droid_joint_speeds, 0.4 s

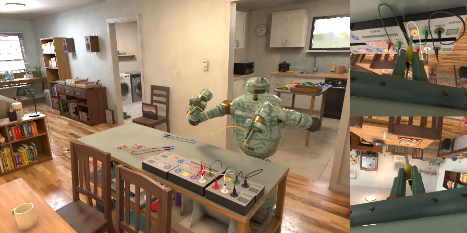R joints 87 29 -29 113 73 -126 60, 649 -220 344, 91 1 -40, -15 94 -31, 12. L joints 116 42 -77 98 110 -94 60, 637 167 236, 52 -23 -82, 42 91 1, 13. Torso joints 188. Base. Camera 1837 696 758, -72 -64 -28, -66 75 -3

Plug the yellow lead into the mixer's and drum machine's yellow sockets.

[-0.08, 0.16, -0.03, -0.07, 0.62, -0.45, 0.78, 1.00, 0.00, 0.02, 0.02, -0.04, 0.04, 0.00, -0.07, 1.00, 0.000, 0.000, 0.000, 0.000]
